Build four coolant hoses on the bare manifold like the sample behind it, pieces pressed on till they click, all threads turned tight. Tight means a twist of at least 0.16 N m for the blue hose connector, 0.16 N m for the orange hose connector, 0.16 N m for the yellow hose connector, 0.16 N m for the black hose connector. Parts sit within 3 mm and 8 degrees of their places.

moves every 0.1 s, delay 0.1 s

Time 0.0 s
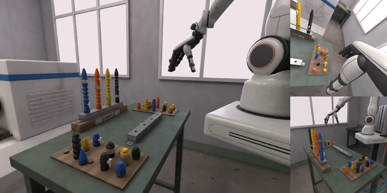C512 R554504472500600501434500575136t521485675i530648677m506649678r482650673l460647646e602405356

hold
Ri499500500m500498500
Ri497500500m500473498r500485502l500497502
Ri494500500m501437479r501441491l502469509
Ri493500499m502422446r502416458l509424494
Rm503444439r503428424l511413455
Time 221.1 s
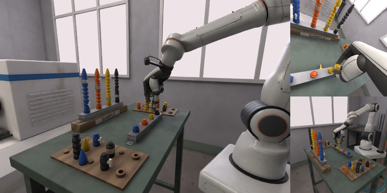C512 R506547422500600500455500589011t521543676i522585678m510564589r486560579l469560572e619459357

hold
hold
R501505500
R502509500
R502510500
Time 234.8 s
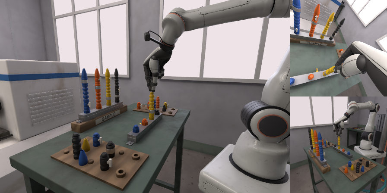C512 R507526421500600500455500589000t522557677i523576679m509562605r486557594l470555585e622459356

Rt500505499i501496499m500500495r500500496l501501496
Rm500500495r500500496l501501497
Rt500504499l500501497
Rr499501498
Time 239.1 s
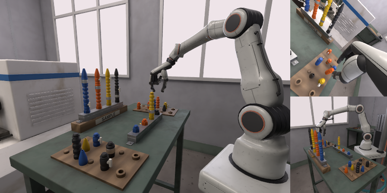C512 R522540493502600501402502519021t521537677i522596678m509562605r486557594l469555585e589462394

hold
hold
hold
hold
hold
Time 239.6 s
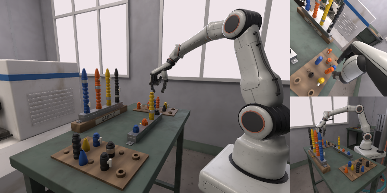C512 R522540494502600502402501519021t521537677i522596678m509562605r486557594l469555585e589462395

R500499498
hold
hold
hold
R501512500499500501500
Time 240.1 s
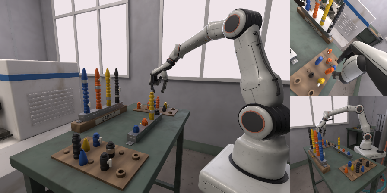C512 R522540493502600502402501519021t521537677i522596678m509562605r486557594l469555585e589462395

R502524500498500502500m499500500
R502529500i500499500
R501523499t500503500i500497500
R500517498t500505500i500494500
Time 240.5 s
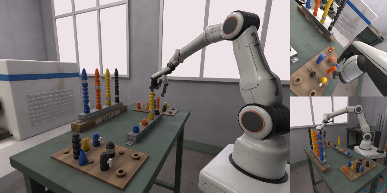C512 R522549494500600500402500519021t521537677i522596678m508562605r486557594l469555585e589463397

R500511499i501494500
R501505499t500504500i501494500
R501502499t500504500i501494500
Rt500504500i501494500
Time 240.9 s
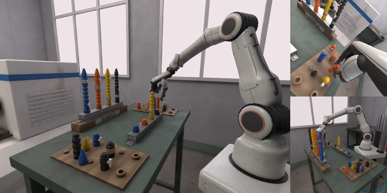C512 R522554494500600500402500519013t521542677i523591679m508561605r486557594l469555585e588464398

Rt500504500i501494500m499500500
Rt500500499i500498499
Rt500506498i500493497m500500498r500500499l501500499
Rt501513496i501487495m501500495r500500496l501501496
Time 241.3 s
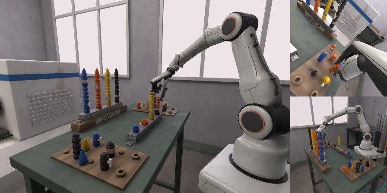C512 R522554493500600500402500519008t521544677i524586679m507562605r486557594l469555585e588464398

Rt502519495i502484495
Rm501500495r500500496l501501496
Rt502517495i501485495m501500496r500500496l501501496
R501496499i501484494m501500496r500500496
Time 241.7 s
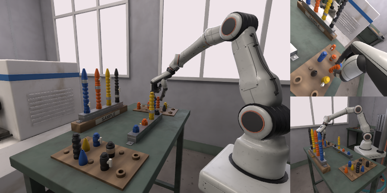C512 R522555493500600500402500519006t521546676i524584678m508562601r486557590l470556581e588464398

R500484499m500500496r500501496l500501497
R498470498m500500496r500501496l500501497
R492458492m500500496r499501496l500501497
R486453484m500500496r499501496l500501497
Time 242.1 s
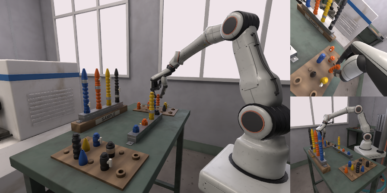C512 R521548493500600500402500519006t521546676i522584678m509562595r486558585l470558576e589463397

R480456475m500500496l500501497
R476462467
R474470461500500500500m500501497r500502499l500501499
R475475457
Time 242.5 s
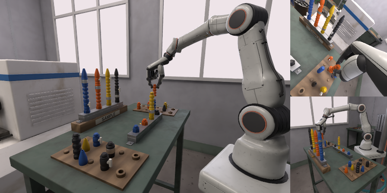C512 R513530483500600500402500519006t521546676i522584678m509562591r486558581l469559573e589460388

R477480453
R479483451500500501500m500501500r499502499
R481487449
R483490447
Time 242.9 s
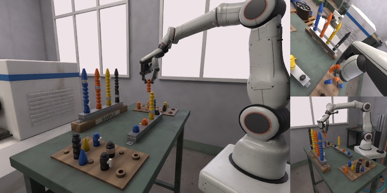C512 R504522466500600501402500519007t521546676i522584678m509563589r486560580l469560572e593457375

R485493446
R488496446
R491500446
R494504445
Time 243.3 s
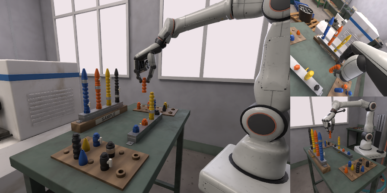C512 R497518440500600501402499519007t521546676i522584678m509564589r485561580l469560572e602456363

R498510446
R501516447
R504525453
R506534461
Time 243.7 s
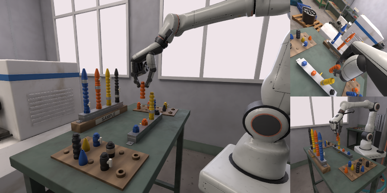C512 R495522416500600501402499519007t521546676i522584678m509564589r485561580l469560572e614458355

R505536475499500500500
R503532488
R502519496t501516496
R501506499
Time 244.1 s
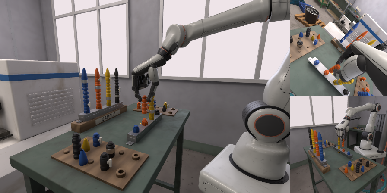C512 R497537404500600501402499519007t521546676i522584678m509564589r485561580l469560572e621459353

hold
hold
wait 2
R501499501
R501499502
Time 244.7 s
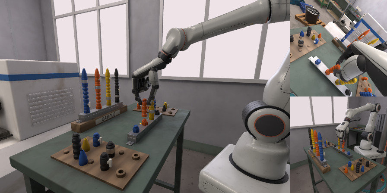C512 R498539404500600501402499519007t521546676i522584678m509564589r485561580l469560572e621459353

hold
hold
hold
R501501498t501517495i503483495
R502503497
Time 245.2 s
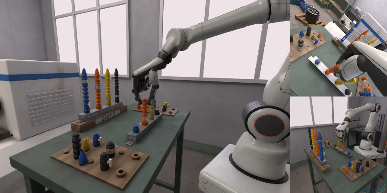C512 R498539404500600501402499519007t521546676i522584678m509564589r485561580l469560572e621459353

R502506497
R501508499
R500508500
R501507500
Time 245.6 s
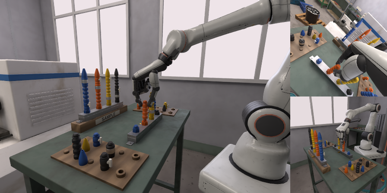C512 R498541403500600501402499519007t520546676i523584678m509564589r485561580l469560572e621460353

R501506500
R501504501t502513496i502487495
R501503500t500504499i500495499
Rt500499500i500501500
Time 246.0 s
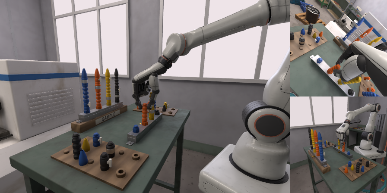C512 R498544403500600501402499519007t520546676i523584678m509564589r485561580l469560572e621459353

R501500500t500499500i500501500
R501498500t500498500i500502500
R500492500t500498500i500502500
R500485501t502503500i500497499m499498516r501496514l501496512
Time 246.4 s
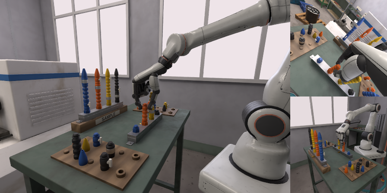C512 R498544403500600501402499519010t520544676i523587678m509564589r485561580l469560572e621459353

R500482502t503511498i501489497m499498513r501496511l501496510
R500483503t503517496i502483495m500499506r500499505l501498504
R500489502t500501501i499501501m500500505r500500504l501500504
Rt499500500i499502500m500500503r500500502l501500502
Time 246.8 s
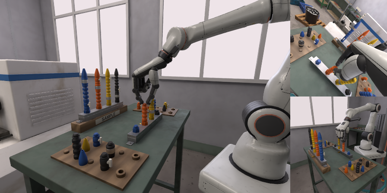C512 R498538403499600501402499519000t522550675i523580677m509562602r486557590l469556582e622460353

Rt499493502i498509503m500500505r500499505l500499504
Rt500499501i500501501l500500501
Rt500501501
Rt500504500i500496500
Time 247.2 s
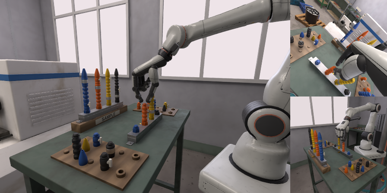C512 R498536404500600501402499519001t521550676i522583678m509562605r486557594l470555584e622460353

Rt500505500i500496500
Rt500504500i500496500
Rt500503500i501496500
Rt500504500i501495500
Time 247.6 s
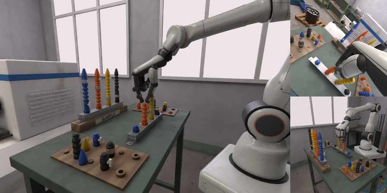C512 R498536404500600501402499519000t522555676i523579678m509562605r486557594l470556584e621460353

hold
Rt500499500i500499500
Rt500505498i501494498m500500499r500500499l500500499
Rt500504499i500495499m500500496r500500496l500501497
Rt501511497i502490497m500499495l501500496
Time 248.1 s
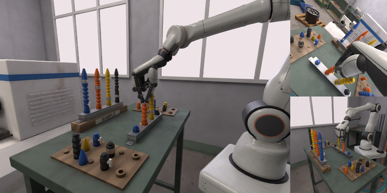C512 R498536404500600501402499519000t522556676i524575678m509562605r486557594l470556584e621460353

Rt500504499i500496499m500500495r500500496l501501496
Rt500505499m500500495r500500496l501501497
R500502500t500504499r500501496l500501497
R500505500m500501497
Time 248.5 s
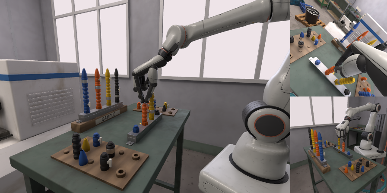C512 R498536404500600501402499519000t521557677i524574679m509562600r486557589l470556580e621460353

R501507500r500502498
R501508500t501510496i502490496
R501511500t502517494i503483493m500500499r499502498l500500499
R501513500t502520493i503480492m500500496r499501497l500501497
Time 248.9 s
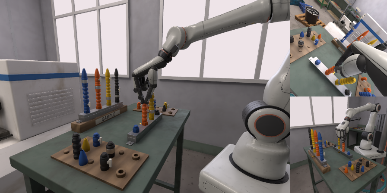C512 R498537404499600501402499519000t521557677i523574678m509563596r486558586l470557578e621460353

R501515500r499501496
R501518500m500500496r500501496l501501497
R502518499m500501497l500501497
Rm500501497r500502498
